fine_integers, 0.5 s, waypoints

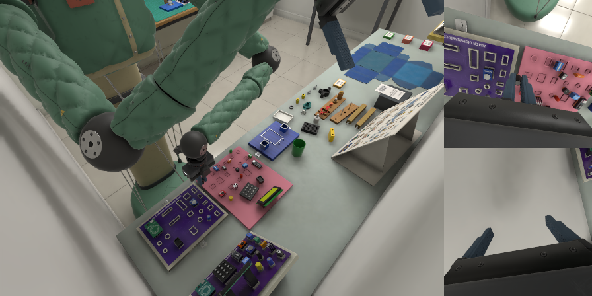R 863 150 1492, 78 -27 -57, -58 4 -81, 110. L 502 36 859, 0 1 -100, -9 100 1, 11. Camera 982 -190 1649, -53 37 -76, 62 78 -6
86326,14985,149222,-15502,18665,-10849,11000,50165,3620,85862,1455,-31363,-106,1140

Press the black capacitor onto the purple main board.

86291,15045,149246,-15503,18659,-10848,11000,57484,-2821,84397,1446,-31398,-71,29
